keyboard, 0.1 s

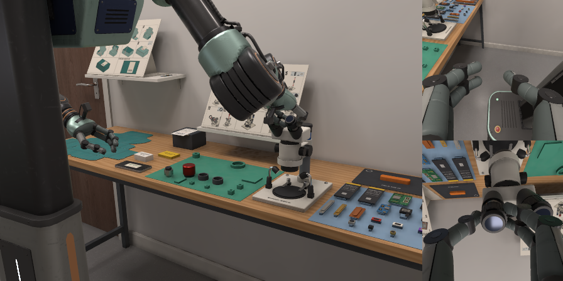R 224 264 1122, 42 69 59, -81 -1 59, 26, tips 0 -22 145, 12 21 146, -12 21 147. L -316 326 1121, 77 47 -43, -49 0 -87, 30, tips 0 24 145, 12 -23 146, -12 -23 146. Base. Camera 532, -1 27 96, 100 3 0

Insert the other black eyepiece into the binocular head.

R> d1 f2 w2 x15
